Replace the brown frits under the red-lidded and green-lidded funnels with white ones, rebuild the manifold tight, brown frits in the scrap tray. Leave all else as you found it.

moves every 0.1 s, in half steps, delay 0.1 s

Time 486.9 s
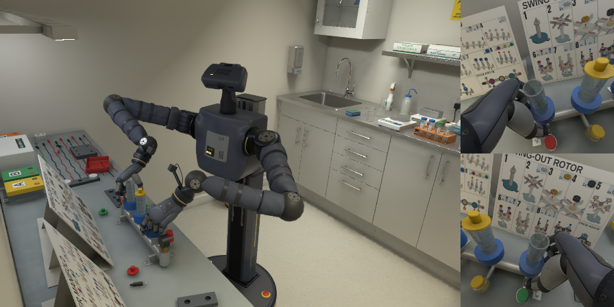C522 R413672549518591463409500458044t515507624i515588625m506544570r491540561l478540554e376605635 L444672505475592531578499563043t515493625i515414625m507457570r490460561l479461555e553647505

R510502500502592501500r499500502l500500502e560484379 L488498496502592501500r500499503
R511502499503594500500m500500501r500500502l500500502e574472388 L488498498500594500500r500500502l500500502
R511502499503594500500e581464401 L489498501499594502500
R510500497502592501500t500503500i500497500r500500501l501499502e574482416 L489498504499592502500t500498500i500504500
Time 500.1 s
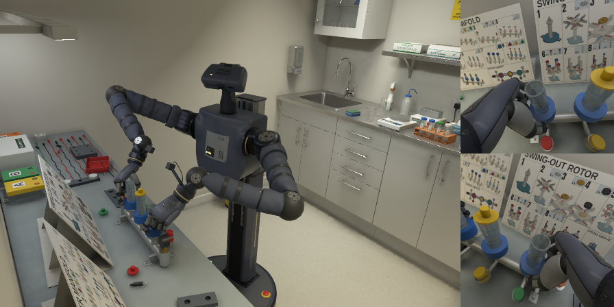C522 R413671548528592471428500431032t515514624i515579625m506544564r490542557l478541551e378595642 L444671505466592522554500584032t515486624i516421625m506456563r490459557l478459552e553647505

R497500495498444499500e498500516 L500500503500442500500
R498500496498464499500t500507499i501489499e491518511 L500500503498460499500t501490499i500508499
R498500499500482497500t501500500i500499500m500499501r500500501l500499501 L499500502498480499500t500499500i500499500m500501500r500501500
R502500501501506498500t500498500i500501500e491522505 L498500499500506500500t500501500i500497500
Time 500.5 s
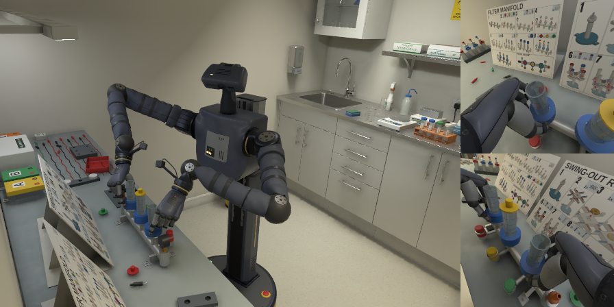C522 R412671548537592485463500407033t515515624i515580625m506545563r490542556l478542550e378595647 L444671505459591506514500599033t514487624i515422625m506455562r490457556l478458551e542650505

R505502504503534500500t500497500i500502500e484542508 L499500494501532498500t500502500i500497500
R503502505501552498500t500496500i500503500e484546500 L498502493500550497500t500502500i500496500
R502502504500570500500t500493500i500504500m500500502r500499502l501500501e488542480 L496502492500570497500t500505500i500495500m500500503r500501502l500501501
R505498504499586502500t500495500i500504500m500500506r500498505l501498503 L496502492501586498500i500496500m500501506r500501504l501503503e552474498
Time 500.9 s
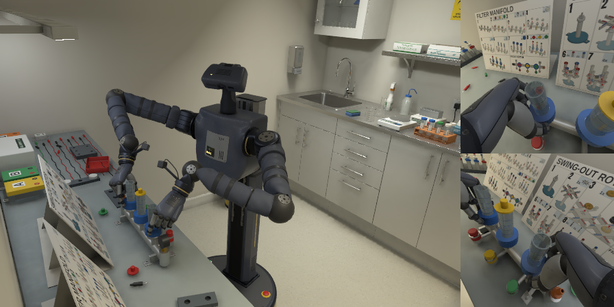C522 R413671548535591479446501416038t515512624i515585625m506544564r490542557l478541552e375602648 L444671505462592513533500595037t514490624i515418625m506456562r491458556l478458551e547649505

R508498503499590502500i500501500m500500506r500499504l501498505 L497500490502590501500t501502500m500500508r500501507l501503505
R510498500500588500500m500500506l500500504 L496496489500586503500i500499500m500500506
R510502500501586498500m500500505r500500502l500500502 L492496491500584503500m500500505r499500504l500500505
R507502501502586501500l500500502e552478383 L488498496502586501500m500500503
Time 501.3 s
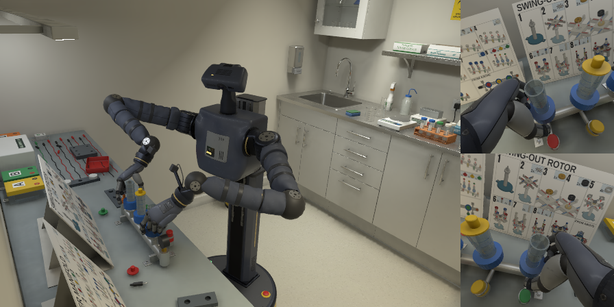C522 R413671548515591462406500465044t515507624i515587625m506543571r490541561l479539556e377604633 L444671504478592533582499557043t515493624i515414625m506457571r491460563l479461556e554645504

R509502502502588501500r500500502l501499502 L488500498502588501500r500500502
R511500499503592500500r500500502l500500502e573476395 L490498500500592500500r500500502
R512502497503594500500r500500502l500500502e585460406 L490500503500594500500m500500501
R509498495503588500500t500505500i500495500r500500502e574478423 L489498504499588502500t500495500i500506500
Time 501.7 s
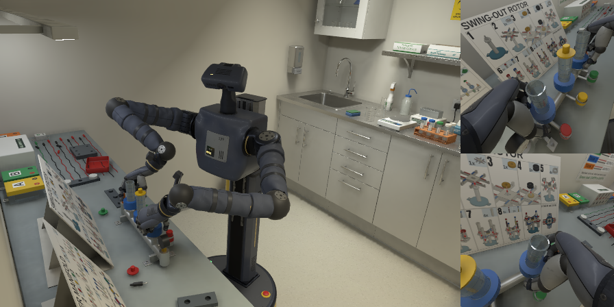C522 R414671549489591460404501529044t515507624i515587625m506543574r490541564l479539558e389601610 L443671504503591541600499495043t515493624i515414625m506457573r490460565l478461559e539646504

R507498495503570500500t500510500e547502448 L492498504499568502500
R504502498500546500500t500504500i500495500e530502468 L495500503500546500500i500506500
R502502501500522500500t500503500i500495500 L499500502500524500500t500496500i500500501
Rt501499500i500499500 Li500499500
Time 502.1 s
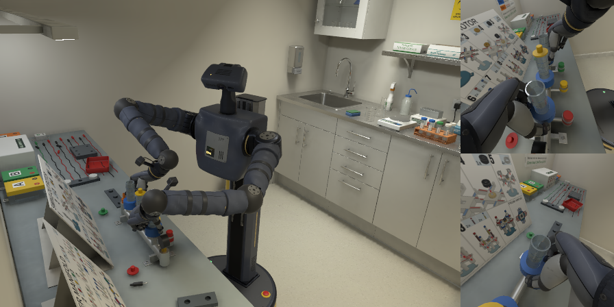C522 R415671548471591472431500573035t515513625i515582625m506543574r490541566l478539560e401598598 L441671504522591535584500446036t515489624i515419625m506457574r490460566l478461559e519642506

Rt501506500i500494500m500500499r500500499l500500499 Lt500496500
Rt501513499i501488499m500500497r500500497l501500497 Lt500499500i500503500
R500500500500492500500t501515498i501485498 L500500500498490499500t500493500i501510500m500500498r500500498l500500499
R496498502500468500500t501516498i501485498m500500497r500500497l501501497 L504500498498468499500t501488499i502515499m500500497r500500497l501500497
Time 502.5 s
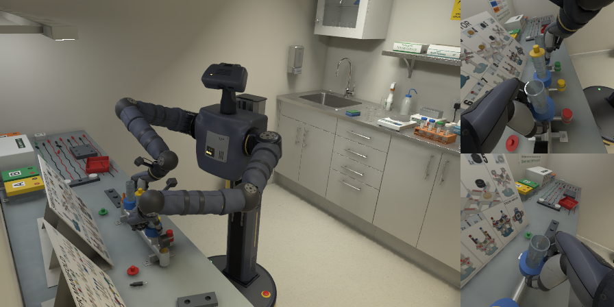C522 R415671548470591473433500575033t515513625i515579626m506543573r490541564l479539559e401598597 L442671504523591534583500443033t515486624i515418625m506457574r490460566l478461559e518641507

R495498503500440500500t500515498m500500497r500500497l501501497 L508500496500440500500t501487498m500500497r500500497
R491498505500414500500t501514498i502486498m500500497 L512500497500412500500t502486498i501514498m500500497r500500497l501499497
R489500504500400500500t501513498i502487498m500500497r499500497l500500498e443474588 L513500500500398500500t502487498m500500497r500500497
R490500503498404499500m500500497l500500498e444482596 L512500502499402502500m500500497r500500497l500500498
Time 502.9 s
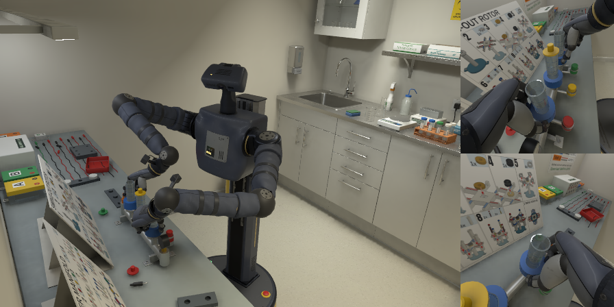C522 R414671548483592464409500542032t514514624i515579625m506543569r491541561l480540555e395595605 L442671504508592539598499481031t515484624i516420626m506457571r490460562l479461556e534645504

R490500500498412499500m500500497r500501497l500500498 L510500503500410503500t501488498i500513498m500500497r500500497l500500498
R491498498500414500500t500512499m500500497l500501498 L509500505502416501500t502488499m500500497l500499498e559500506
R491498498499414502500i501487499m500501498r500501498 L508500506502416501500i501512499m500500497r500499497l500499498e528520510
R492500497500414500500m500501498r499501499l500501499 L506502505500414500500e502524507
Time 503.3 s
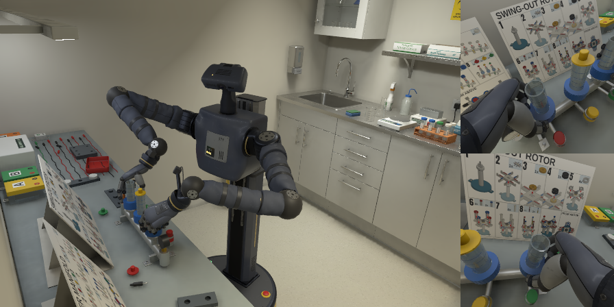C522 R413671548511592461403501475032t514514624i515579625m506544565r490541558l479540552e384593627 L444671504481592535588500547031t515485624i515420625m506457567r490460559l479460553e553645504

R494500495500416500500m500501499l500501499 L505500507500414500500m500499498l500499498
R494500495500418500500e490500564 L502500507500416500500m500499498r500499499
R495502493500426497500t501510499r500501499e500486538 L501500506500424500500
R498500493500442497500e499498517 L501500506500440500500
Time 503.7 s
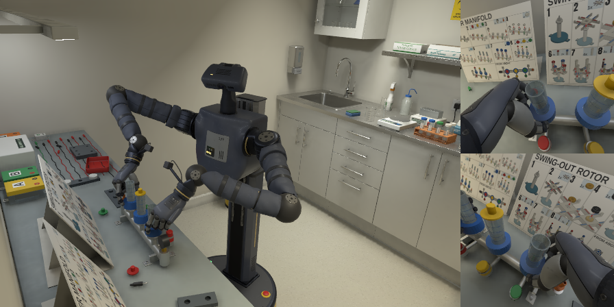C522 R412671548531592475436500423033t515515624i515580626m506545563r490542556l478542551e378595645 L444671505464591517544500590032t514486625i515421626m506456564r490459557l478458551e550650505

R498500496498460499500t500506499i501492499e495514506 L500500503500458500500t501492499i500506499
R500500497500478500500t500501500i500499500r500499500e493516505 L497500500501476498500t500499500i500501500
R503500500500500500500t500499500i500501500e492520504 L498500499500500497500t500501500i500499500
R505502504502528501500t500498500i500502500e487534507 L498500496498528499500t501502500i500497500
